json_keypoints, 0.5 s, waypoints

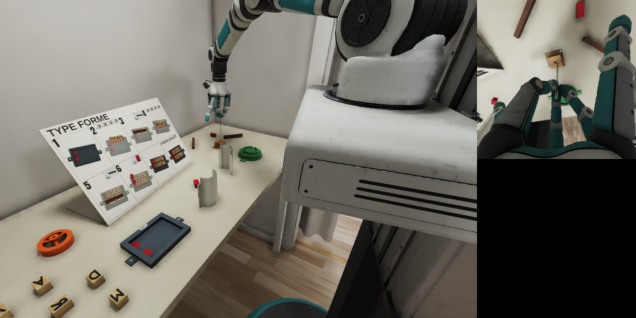R 550 -520 1019, 0 0 -100, -98 -18 0, 1, tips 0 -8 146, 105 -34 136, 6 7 147, -6 7 147, -105 -34 136. Base. Camera 149 403 1316, 28 -84 -47, -95 -32 2
{"arm": {"points": [550.2, -520.3, 1139.4, 560.6, -518.4, 1019.4, 539.5, -522.3, 1019.4], "thumb": [0.0, -8.0, 145.8], "index": [105.4, -34.0, 136.0], "middle": [5.6, 7.3, 146.8], "ring": [-5.7, 7.0, 147.2], "little": [-105.4, -34.0, 135.9]}, "base": [0.0, 0.0, 0.000]}

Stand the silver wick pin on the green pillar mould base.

{"arm": {"points": [550.6, -521.0, 1151.5, 560.2, -519.2, 1031.5, 540.6, -522.9, 1031.5], "thumb": [0.0, -4.2, 143.7], "index": [105.3, -33.9, 136.2], "middle": [2.1, 2.6, 144.1], "ring": [-2.8, 3.3, 144.7], "little": [-105.3, -33.9, 136.2]}, "base": [-0.2, -0.1, 0.000]}
